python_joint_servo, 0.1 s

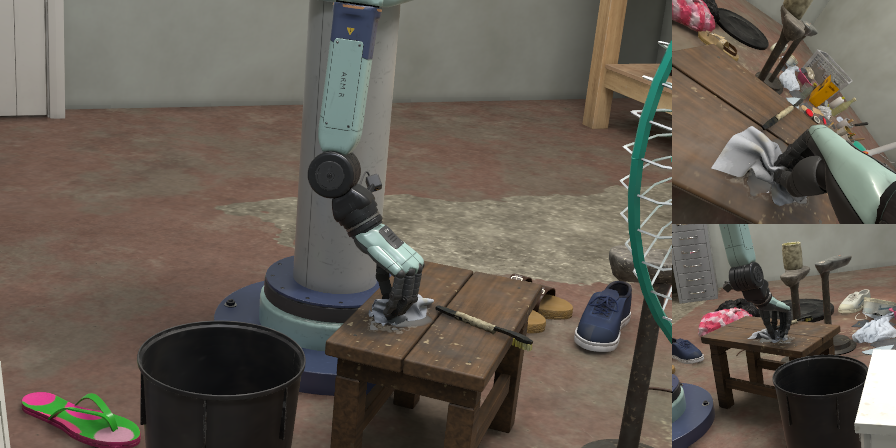R joints -27 107 -5 65 -75 -38 15, 386 275 285, 0 0 -100, -2 100 0, 0, tips 15 40 125, 22 52 126, 2 46 125, -13 47 121, -28 49 109. Camera 1919 831 995, -86 -38 -33, -42 90 7
arm.servo_j([-0.465, 1.873, -0.081, 1.130, -1.300, -0.670, 0.260])
arm.gripper.move(0.000)
arm.move_thumb(0.015, 0.040, 0.125)
arm.move_index(0.022, 0.052, 0.126)
arm.move_middle(0.002, 0.046, 0.125)
arm.move_ring(-0.013, 0.047, 0.121)
arm.move_little(-0.028, 0.049, 0.109)

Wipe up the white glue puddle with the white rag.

arm.servo_j([-0.461, 1.895, -0.119, 1.033, -1.385, -0.685, 0.389])
arm.move_thumb(0.019, 0.076, 0.105)
arm.move_index(0.018, 0.029, 0.115)
arm.move_middle(0.005, 0.038, 0.120)
